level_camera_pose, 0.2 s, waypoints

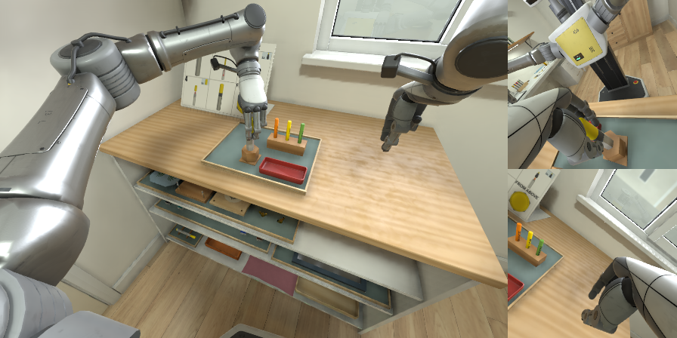R 282 234 347, 0 100 0, 39 0 92, 10, tips 15 31 134, 17 69 135, 7 47 80, -11 43 71. L -12 304 495, 1 100 0, -25 0 97, 25, tips 15 -30 134, 26 -72 135, 7 -71 135, -11 -43 71. Base. Camera 416, 0 68 74, 100 0 0
R571558337500600500539500592010t500500500i500500500m500500500r500500500 L497576374501600500475500597025t500500500i500500500m500500500r500500500 B500500500

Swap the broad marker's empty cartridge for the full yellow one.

Ri500501500m499500500 L497576374500600500475500597019t501496500i500504500m500505500r500500499
